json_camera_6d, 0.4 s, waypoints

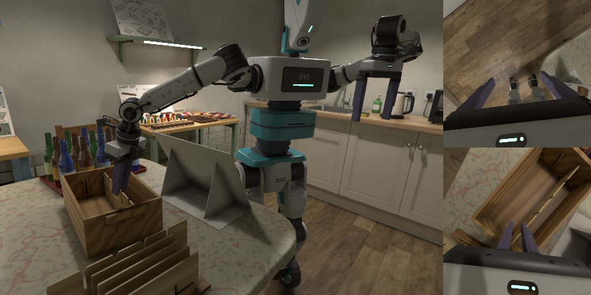R -318 128 809, -28 90 35, 32 -26 91, 22. L 473 -98 819, -4 96 28, -92 8 -39, 128. Base. Camera 1250, 4 -96 -28
{"right": {"position": [-0.318, 0.128, 0.809], "rotation": [-0.906, -0.365, 0.216, 0.321, -0.257, 0.912], "gripper": 0.022}, "left": {"position": [0.473, -0.098, 0.819], "rotation": [0.401, 0.275, -0.874, -0.915, 0.082, -0.394], "gripper": 0.128}, "base": [0.000, 0.000, 0.000]}

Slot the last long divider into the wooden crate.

{"right": {"position": [-0.280, 0.154, 0.728], "rotation": [-0.948, -0.245, -0.202, -0.127, -0.289, 0.949], "gripper": 0.022}, "left": {"position": [0.473, -0.098, 0.819], "rotation": [0.401, 0.275, -0.874, -0.915, 0.081, -0.394], "gripper": 0.128}, "base": [0.000, 0.000, 0.000]}
